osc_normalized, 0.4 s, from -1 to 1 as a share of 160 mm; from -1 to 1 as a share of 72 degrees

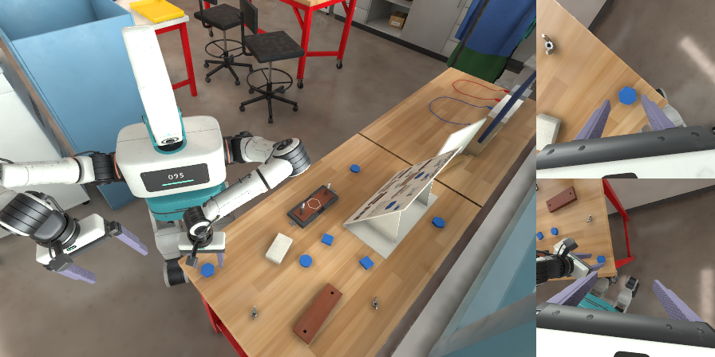R 420 -154 259, -3 26 -97, 19 -95 -26, 128. L 369 52 45, 0 0 -100, -22 -98 0, 71. Base. Camera 810 101 948, -63 20 -75, 25 97 4

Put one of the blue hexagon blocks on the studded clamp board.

[0.000, 0.000, 0.000, 0.000, 0.000, 0.000, -1.00, 0.018, -0.035, 0.004, 0.001, 0.001, 0.007, -0.11, 0.000, 0.000, 0.000]
